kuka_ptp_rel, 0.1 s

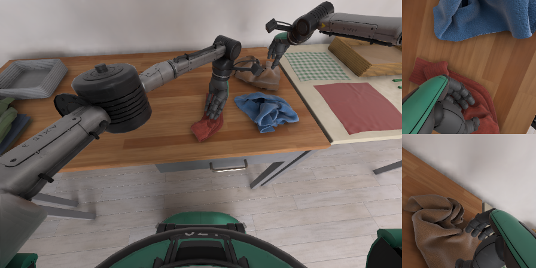R joints 107 39 -114 61 -99 40 -143, 730 -299 919, 8 -1 -100, 99 -8 9, 50, tips 15 15 125, 21 79 125, 4 79 125, -13 80 122, -28 82 110. L joints 86 -10 -85 37 80 -97 18, 495 -47 844, -67 37 -65, -57 30 76, 23, tips 15 -28 124, 21 -66 125, 4 -66 125, -13 -66 122, -28 -68 110. Torso joints 229. Base. Head 0 49. Camera 137 0 1266, 55 0 -84, 0 -100 0

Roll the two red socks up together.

R: GRIP(49.9)
L: GRIP(23.1)
